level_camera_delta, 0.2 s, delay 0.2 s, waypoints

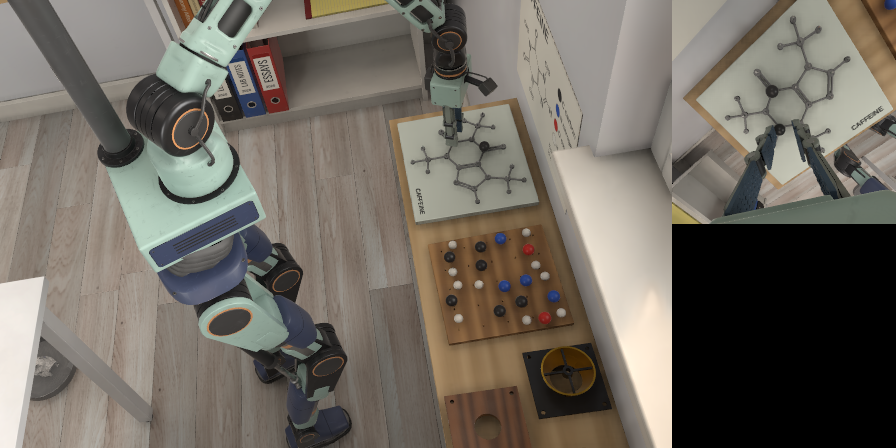R 61 1190 1040, 1 100 0, -33 0 -94, 30. Base. Camera 1260, -13 81 57, 99 16 0

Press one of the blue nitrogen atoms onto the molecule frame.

R522490418500503500500 B500499500
